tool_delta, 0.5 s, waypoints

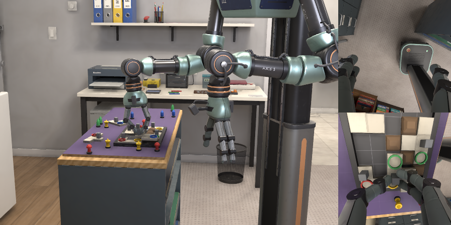R -113 399 1545, 11 99 -4, 99 -11 -3, 8, tips 0 -13 145, 12 11 146, -12 13 147. L 131 336 1086, 0 100 0, -30 0 96, 126, tips 0 75 145, 12 -74 147, -12 -74 147. Base. Camera 464, 0 21 98, 100 -1 0

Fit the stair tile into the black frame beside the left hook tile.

R502499502500500498492t500505498i500498499m500494498 L500500500500500500500 B500500500
